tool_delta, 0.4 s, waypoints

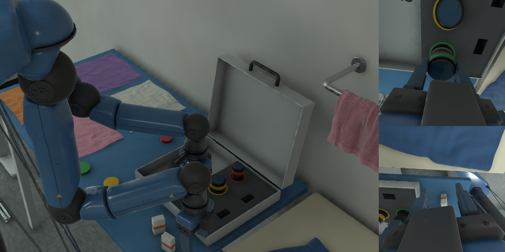R 18 1075 911, 0 100 1, -60 1 -80, 56. L 20 1100 1133, 0 100 0, 59 0 -81, 55. Base. Camera 1198, 0 61 79, 100 0 0

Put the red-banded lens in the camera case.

R502508500500500502500 L500501505500500500494 B500500500
